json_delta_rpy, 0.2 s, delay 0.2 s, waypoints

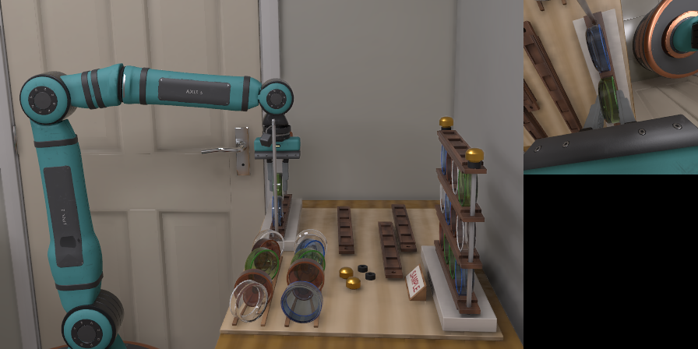R 532 160 132, 0 0 -100, -97 -23 0, 22. Camera 1047 -1423 560, -32 92 -23, 95 33 -3

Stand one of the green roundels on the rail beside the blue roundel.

{"arm": {"position": {"x": 1.6, "y": 1.7, "z": -20.1}, "rotation": {"roll": 0.2, "pitch": -0.2, "yaw": 0.0}, "grip": 0.00}}
